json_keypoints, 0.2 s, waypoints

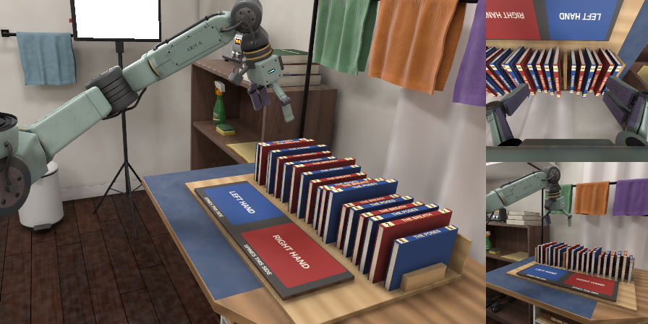R 844 83 279, 38 1 -92, -1 100 0, 120. Base. Camera 339 -748 526, 42 83 -36, 90 -43 5
{"arm": {"points": [797.8, 82.8, 389.7, 844.4, 13.5, 278.6, 843.5, 153.4, 279.1]}, "base": [0.0, 0.0, 0.000]}

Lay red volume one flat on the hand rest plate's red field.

{"arm": {"points": [815.8, 53.7, 390.0, 865.5, -15.3, 280.2, 864.5, 124.6, 280.9]}, "base": [0.0, 0.1, 0.000]}
